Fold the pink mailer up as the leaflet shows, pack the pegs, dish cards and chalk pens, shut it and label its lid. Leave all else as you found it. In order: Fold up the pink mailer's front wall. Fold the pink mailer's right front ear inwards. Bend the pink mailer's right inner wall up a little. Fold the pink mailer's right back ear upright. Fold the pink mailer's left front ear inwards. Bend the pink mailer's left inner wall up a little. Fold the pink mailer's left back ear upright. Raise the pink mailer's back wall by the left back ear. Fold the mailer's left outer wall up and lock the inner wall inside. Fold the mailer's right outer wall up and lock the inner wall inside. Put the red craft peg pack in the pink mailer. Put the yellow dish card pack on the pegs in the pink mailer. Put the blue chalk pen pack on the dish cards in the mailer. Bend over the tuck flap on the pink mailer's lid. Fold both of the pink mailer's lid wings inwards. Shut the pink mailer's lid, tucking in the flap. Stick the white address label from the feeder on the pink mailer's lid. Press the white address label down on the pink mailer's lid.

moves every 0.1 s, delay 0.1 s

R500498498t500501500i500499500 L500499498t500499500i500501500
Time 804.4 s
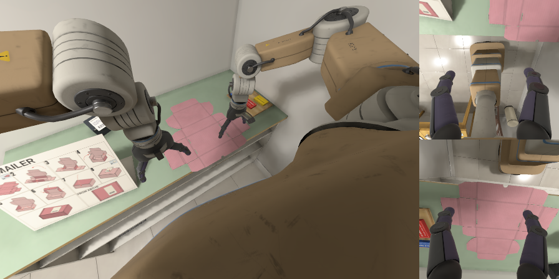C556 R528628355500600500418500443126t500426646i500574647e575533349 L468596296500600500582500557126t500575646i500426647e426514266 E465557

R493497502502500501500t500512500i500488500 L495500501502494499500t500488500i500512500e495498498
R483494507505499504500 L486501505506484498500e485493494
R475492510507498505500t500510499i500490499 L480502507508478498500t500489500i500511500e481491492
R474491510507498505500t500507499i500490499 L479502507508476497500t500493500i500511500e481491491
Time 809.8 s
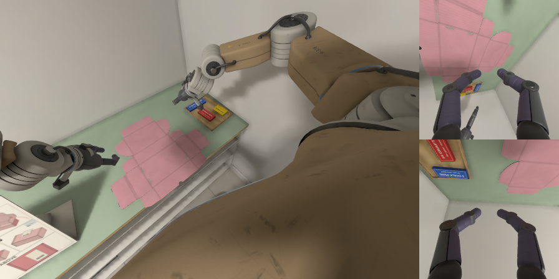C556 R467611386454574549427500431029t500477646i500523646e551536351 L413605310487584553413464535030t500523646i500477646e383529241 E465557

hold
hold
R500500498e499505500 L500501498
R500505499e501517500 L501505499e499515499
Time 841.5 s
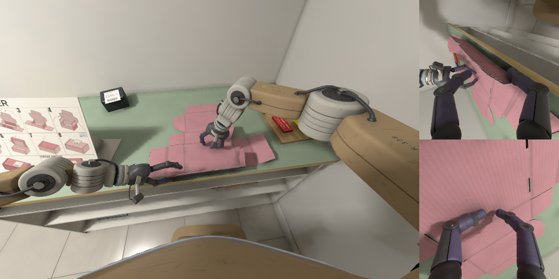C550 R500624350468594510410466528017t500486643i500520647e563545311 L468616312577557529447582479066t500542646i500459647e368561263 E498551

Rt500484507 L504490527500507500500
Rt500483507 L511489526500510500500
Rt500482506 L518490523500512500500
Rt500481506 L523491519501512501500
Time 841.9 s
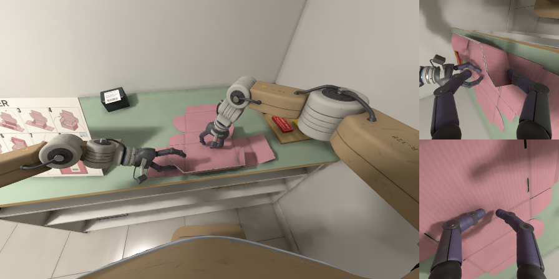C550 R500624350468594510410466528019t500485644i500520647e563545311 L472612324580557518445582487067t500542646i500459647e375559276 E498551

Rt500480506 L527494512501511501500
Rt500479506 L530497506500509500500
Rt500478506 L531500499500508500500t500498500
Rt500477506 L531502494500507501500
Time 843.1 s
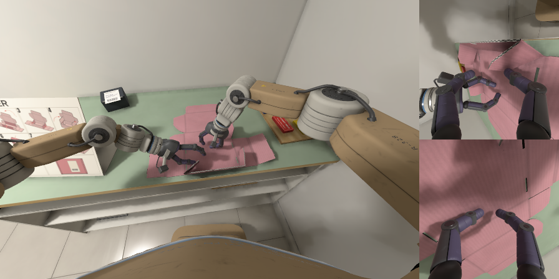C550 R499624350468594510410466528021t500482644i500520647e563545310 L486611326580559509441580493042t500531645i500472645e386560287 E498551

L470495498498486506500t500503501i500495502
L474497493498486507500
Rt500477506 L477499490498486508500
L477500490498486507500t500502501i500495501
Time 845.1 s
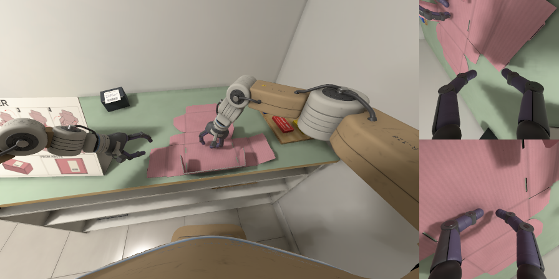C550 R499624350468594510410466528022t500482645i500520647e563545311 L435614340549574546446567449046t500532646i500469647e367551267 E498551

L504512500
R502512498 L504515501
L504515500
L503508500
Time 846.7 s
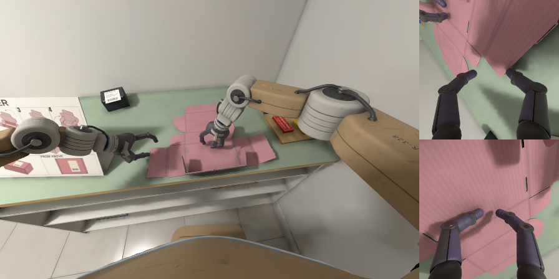C550 R500624350468594510410467528022t500482645i500520647e564545311 L440615342547575546444566450054t500540647i500469647e370551271 E498551

L517484500t500485499
L519485501t500484498
L520488501t500485498
L519491502t500487498
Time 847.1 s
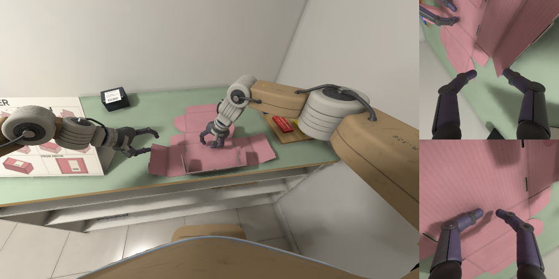C550 R500624351468594510410466528022t500482645i500520647e563545311 L444608342547576545444566449043t500528645i500469647e371549275 E498551

L516493503
L510497503t500498501
L503498501t500502502
L492495499t500505502
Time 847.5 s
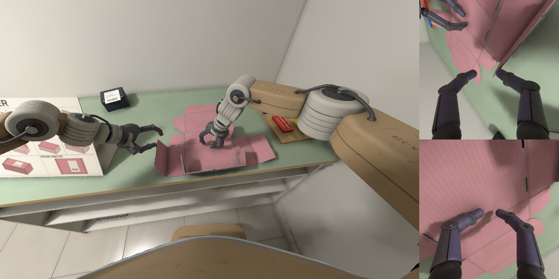C550 R499624350468594510410466528022t500482645i500520647e562545311 L447606342549575545445567449036t500521644i500469647e372549276 E498551

L484492500t500507502
L488496510t500506501
L497502523t500505500
Rt500478506 L507508533t500504500e517503523
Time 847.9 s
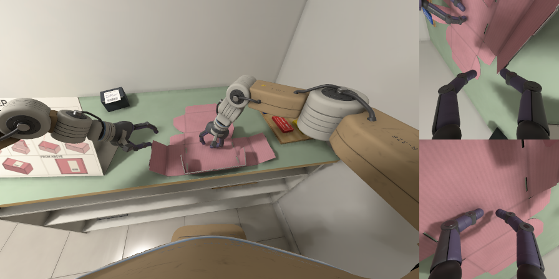C550 R499624350468594510410466528022t500482645i500520647e563545311 L443605345549574546446567449044t500529646i500469647e370548274 E498551

L514513537
L522517533
L526521525
L518513514t500499500
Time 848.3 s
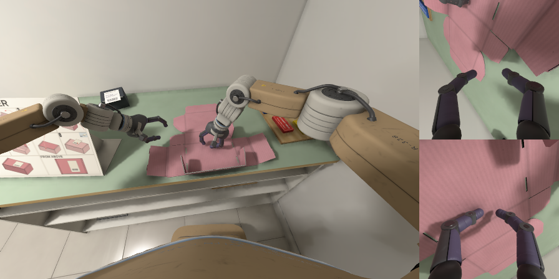C550 R499624350468594510410467528022t500482645i500520647e562545310 L449612360550574545446567449047t500533646i500469647e379551285 E498551

L506503503
hold
L501499499
L501499500
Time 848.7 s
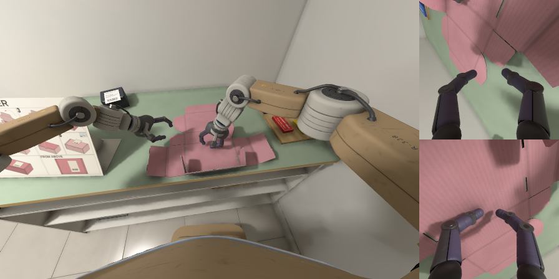C550 R499624350468594510410466528022t500482645i500520647e562545310 L452614362549574546446567449046t500532646i500469647e384554288 E498551

hold
L502503500
L504509500500499500500
L504514499
L504516499500499501500
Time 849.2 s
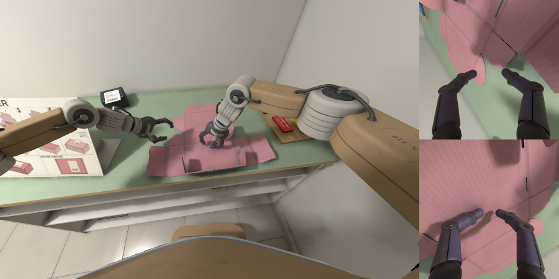C550 R499624350468594510410466528022t500482645i500520647e562545310 L453618362549574546446567449046t500532646i500469647e385556288 E498551

L504512500
Rt500479505 L504505499
L504501499t500501500
L506500500
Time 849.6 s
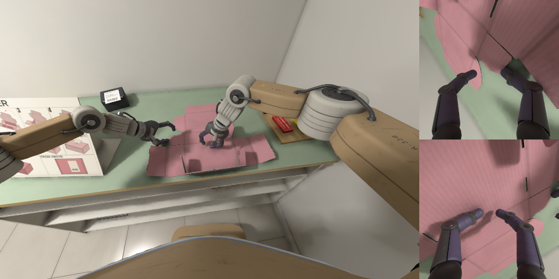C550 R499624350468594510410466528022t500482645i500520647e562545311 L454621362548574546446567449044t500530646i500469647e386558289 E498551

L508500501t500503500
L510500501
Rt500479506 L510499500500500499500
L509497499t500500501
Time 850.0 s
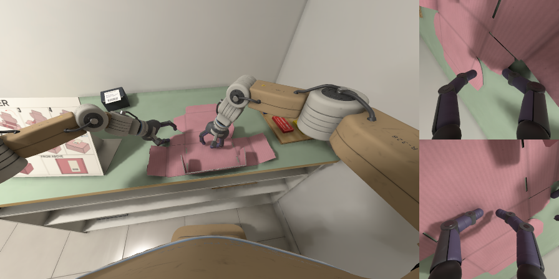C550 R500624350468594510410467528022t500481645i500520647e563545311 L456621363547575547446566448048t500534645i500469647e388557290 E498551

L509493499
L509488499t500497501
L509484499t500494500
Rt500480506 L510482499t500491499
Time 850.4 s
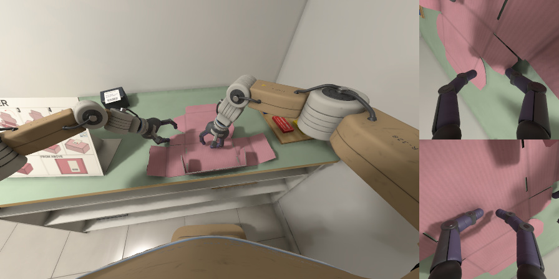C550 R500624350468594510410467528022t500482645i500520647e563545310 L457617363547575547445566448053t500539647i500469647e388556290 E498551

L513482500t500489499
L515483500t500488499
L517484501t500487499
L518487501t500487498
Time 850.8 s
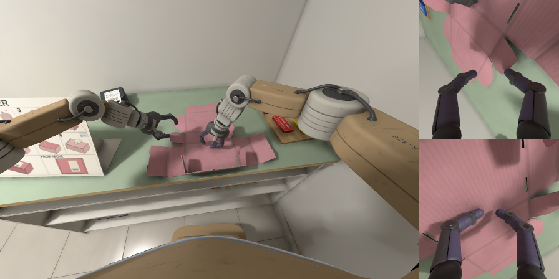C550 R500624350468594510410467528022t500482645i500520647e563545311 L460610363546576546445565448049t500535646i500469647e389552293 E498551

L519489502e506494506
L517493503t500493499e507497506
L512495503t500499501
L506497501t500503502
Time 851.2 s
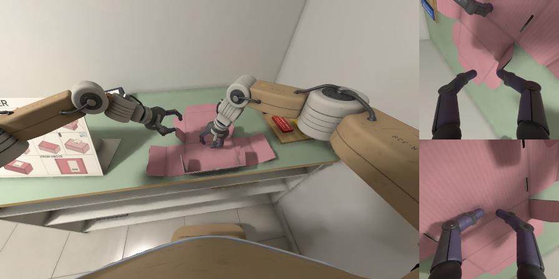C550 R499624350468594510410466528020t500483645i500520647e562545311 L465606364548575546446566448037t500523644i500469647e392550295 E498551

L496497499t500506502
L483494496501501499500t500507501
Rt500478505 L478499495501504499500
L481511495501508499500
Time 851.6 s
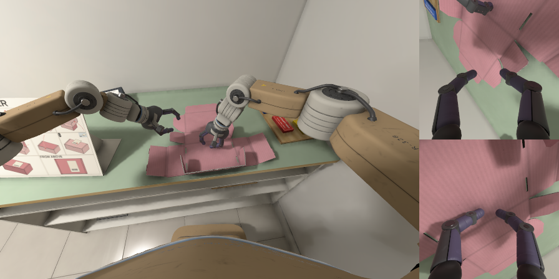C550 R499624350468594510410466528021t500483645i500520647e562545311 L459605363549574546445567450044t500530646i500469647e387550292 E498551

L487522495501511499500
L489529495501513499500t500501500
L494528496501513498500
L501523497502511497500
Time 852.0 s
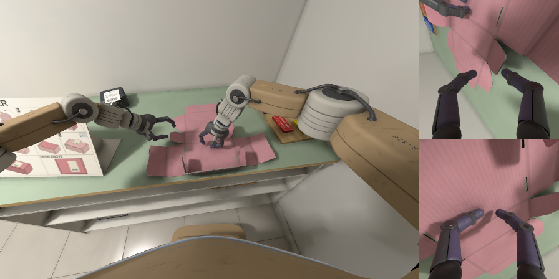C550 R499624350468594510410466528022t500482644i500520647e562545310 L455617361559572537439569462046t500531646i500469647e386554289 E498551

L510511499502508496500
Rt500479506 L516500501502505495500
L518489502502502497500
L518481501501501498500
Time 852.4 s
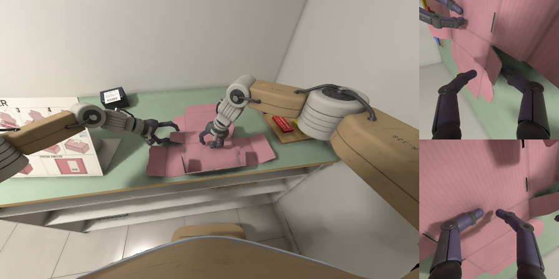C550 R499624350468594510410467528022t500482644i500520647e562545310 L460619361566568533440574469046t500532646i500469647e388557290 E498551

L517477502
L519479503
L524483503
L527488504500501501500e517492513
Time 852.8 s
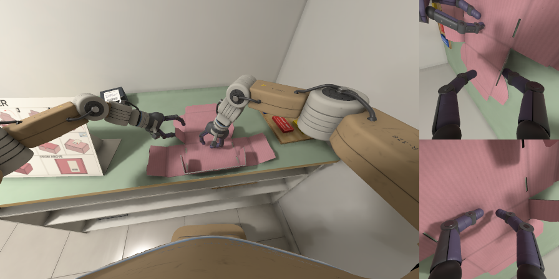C550 R499624350468594510410467528022t500482644i500520647e562545310 L469609363566567533441574469047t500533646i500469647e392554294 E498551

L529494504500502502500t500498499
L529500504499503503500
L527508503498504504500
L525514503499504503500t500498500
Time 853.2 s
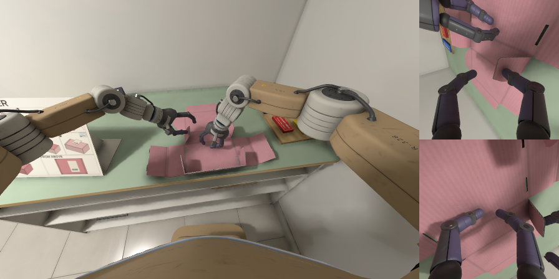C550 R499624350468594510410466528021t500482644i500520647e562545310 L481610364565570529436571471046t500532646i500469647e403552300 E498551

L521519503499502502500
L516521502
L511517501500500501500
L505508500
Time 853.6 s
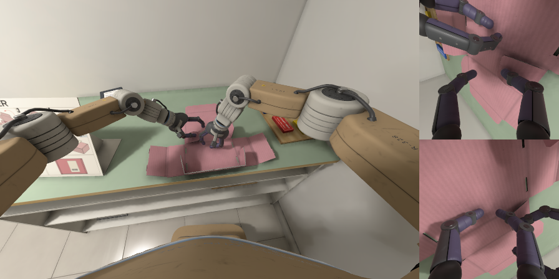C550 R499624350468594510410466528021t500482644i500520647e562545310 L488618365564572527434570472044t500529645i500469647e412555303 E498551

L495494498500499501500t500502501
L485478496500498501500
L474469494499495503500t500503501
L466473490497491505500
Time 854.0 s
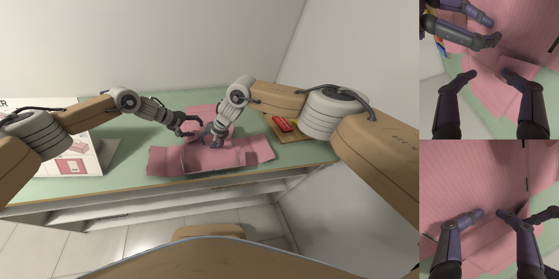C550 R499624350468594510410466528021t500482644i500520647e562545310 L484613365562573528433568470045t500530646i500469647e408553302 E498551

L461479487495488507500t500501500e471482491
L459486485494486509500e475482491
Rt500478507 L466489489495489509500t500494500i500510500
L478486498497494509500
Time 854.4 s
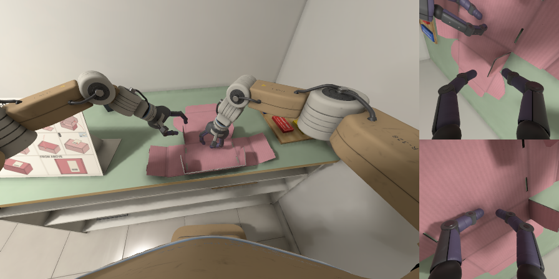C550 R499624350468594510410466528021t500482645i500520647e562545310 L465605359546582534433557453043t500531646i500471647e395545298 E498551

L493490505499502512500t500494500i500505500
L505495508501510517500t500494500i500504500
Rt500478505 L511500507502516520500t500493498i500508498
L513501507503518522500t500498500i500501500
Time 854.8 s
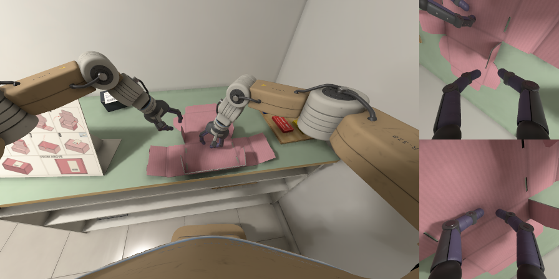C550 R499623350468594510410467528021t500482645i500520647e562545310 L465603362533589531420544460029t500523646i500478647e401539302 E498551

L512501507503518522500t500499500i500500501
L512501507503518521500t500501501i500498501
L510501506503514516500i500499500
L504500502502506508500
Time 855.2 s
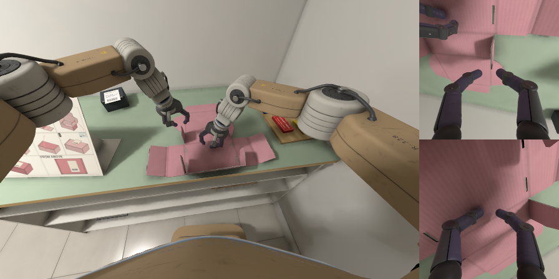C550 R499624350468594510410466528021t500482645i500520647e562545310 L469604365511595529402515488026t500522646i500479647e425530308 E498551

L500499500
Rt500477505
L500499499
L500504499500500500500t500497499i500503499
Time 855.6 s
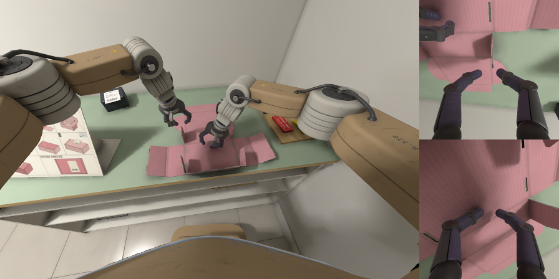C550 R499624350468594510410466528021t500482645i500520647e562545310 L470604365510595529402513489026t500522646i500479646e427530308 E498551

L499514499t500489496i500514495
L500521499t500496499i500505499
L500522500t500490497i500515495
L501522499t500503501i500496502
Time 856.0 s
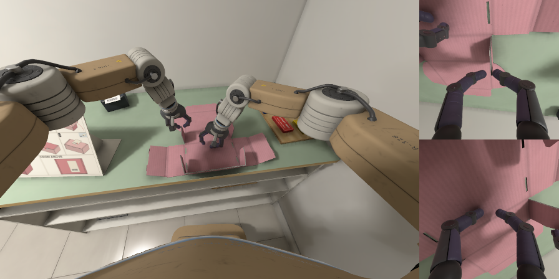C550 R499624350468594510410466528021t500482645i500520647e562545310 L470612365509595529402513489009t500514644i500488644e427535308 E498551

L501521499500500500500t500496499i500506499
L500519499t500505502i500494503
L500519499t500496499i500506498
Rt500477505 L500514500t500491496i500514494
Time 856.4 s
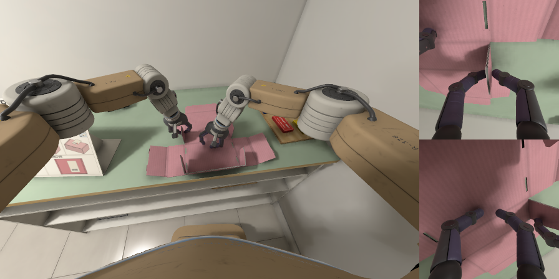C550 R499624350468594510410466528021t500482645i500520647e562545310 L470620365509595529402513489008t500514645i500489645e428539308 E498551

Lt500500501i500500501
L500500499t500505503i500491504
Lt500507504i500488505
Lt500495499i500507498
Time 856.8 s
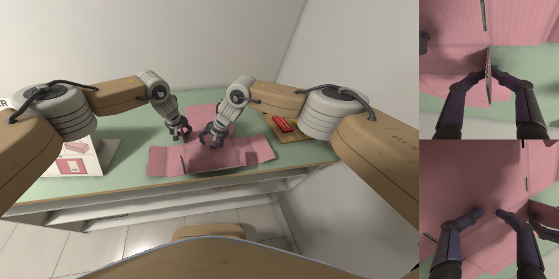C550 R499624350468594510410466528022t500482644i500520647e562545310 L470623365509595529402513489009t500514646i500489646e429541308 E498551

Lt500484493i500524489
Lt500495500i500505500
Lt500502501i500497502
Lt500493497i500509496
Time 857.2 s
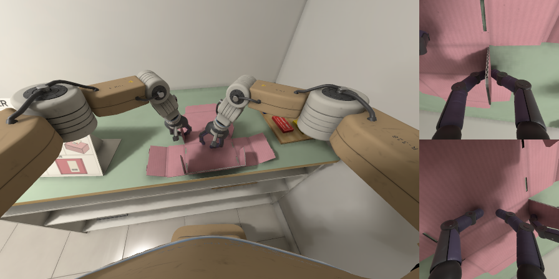C550 R499624350468594510410466528022t500482644i500520647e562545310 L470623365509595529402513489001t500511646i500493646e428541308 E498551

Lt500483491i500523486
Lt500480489i500528482
hold
L500496497501500500500t500481489i500527483
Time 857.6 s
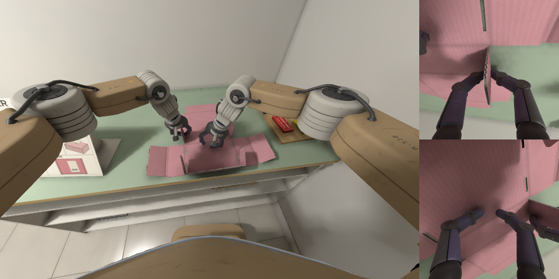C550 R499624350468594510410466528022t500482644i500520647e562545310 L470623365509595529402513489000t500508644i500495644e428542307 E498551

Rt500478506 L501491495503500500500
L501488492504500501500
L502487489505500501500e487492499
L502487486505501501500
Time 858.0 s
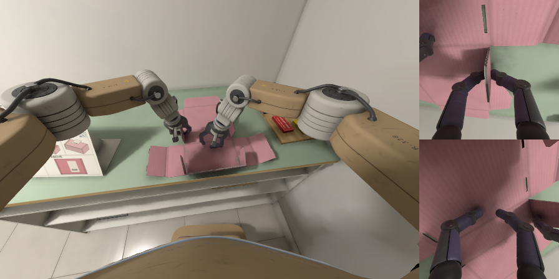C550 R499624350468594510410466528022t500482644i500520647e562545310 L470620363508593535401513489000t500508644i500495644e424540307 E498551

L503489484505501500500
L503491482505500500500
L504494480504500501500
L504498480504500501500
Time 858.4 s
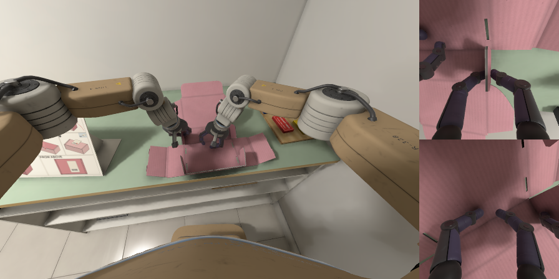C550 R499624349468594510410466528022t500482644i500520647e562545310 L471616358508590542401513491000t500508644i500495644e419539307 E498551

L504501480504500501500
L503504480503500501500
L503506482502500501500
L502506484502500501500
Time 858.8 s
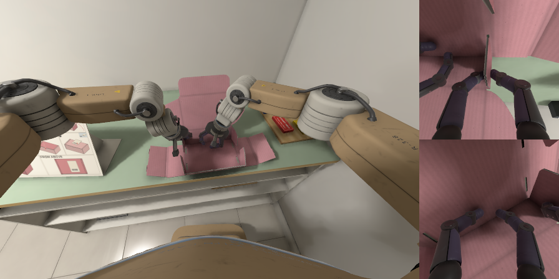C550 R499624350468594510410466528022t500482644i500520647e562545310 L472616351506587549401512491000t500508644i500495644e418540307 E498551

L502506486
L502505490
L501504493
hold
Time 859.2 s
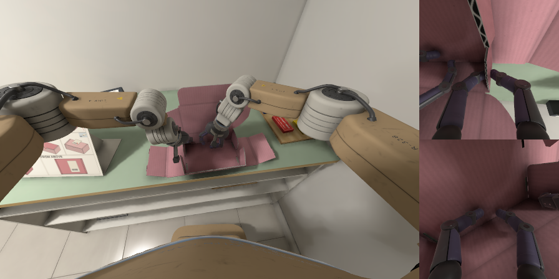C550 R499624350468594510410466528021t500482644i500520647e562545310 L473617348506586551401512491000t500508644i500495644e418541307 E498551

hold
R501495495
R502479492499500501500t500492505i500495500
R505471489497504503500t500506500
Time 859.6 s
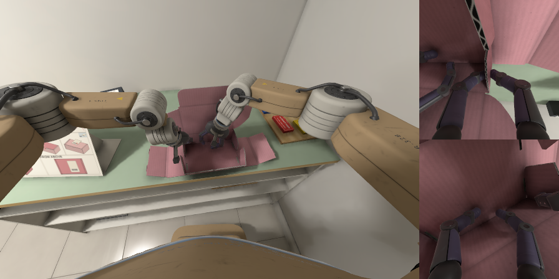C550 R500620348468594509410467528035t500467650i500519647e564543310 L473617347506586550401512492000t500508644i500495644e419541306 E498551

R508471487495508505500t500517497i500495500
R512480485491513508500t500515497i500495500
R516489483487518511500t500510498i500495500
R518494484484521512500t500507499i500495500e538514494
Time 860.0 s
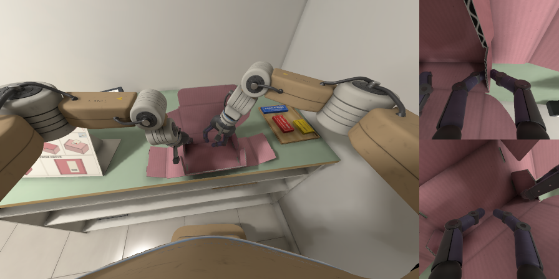C550 R504611342459591505422462549009t500487646i500513647e578544310 L473617347506586550401512492000t500508644i500495644e419541306 E498551

R518496485483521512500t500506500i500495500
R516499486482521512500t500505500i500495500
R515502486481520511500t500505500i500495500
R513505487480519510500t500502499i500496499
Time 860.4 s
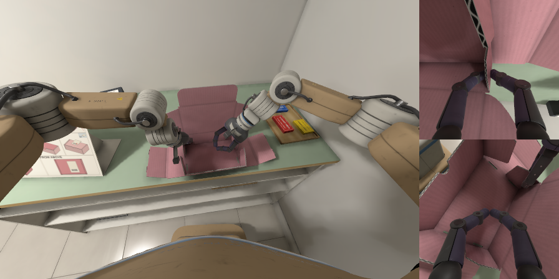C550 R510611337445584499446466577000t500493646i500508647e589550307 L473617347506586550401512492000t500508644i500495644e418541306 E498551

R512508489479518509500t500510495i500485493
R511510490478517509500t500512494i500482491 Lt500482491i500528482
R510511491479516509500t500505498i500493497
R508511493484513507500t500503499i500496498
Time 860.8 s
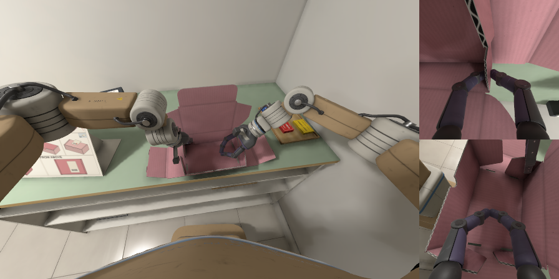C550 R515615332431572489476491597000t500495646i500506646e599561299 L473617347506586550401512492000t500508644i500495644e418541306 E498551

R505511495490509504500
R502512498495504502500t500503499
R500511500
R499509502t500502498
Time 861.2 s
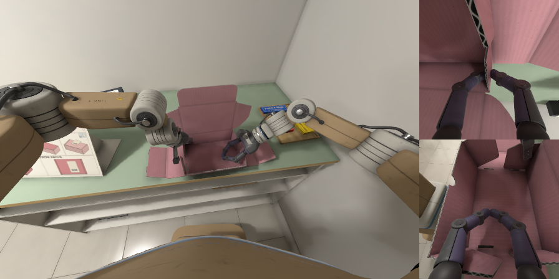C550 R517620331428568488484501599000t500494646i500507647e601564297 L473617347506586550401512492000t500508644i500495644e418541306 E498551

R498506505i500496498
R496504507
R495502507
R494503506
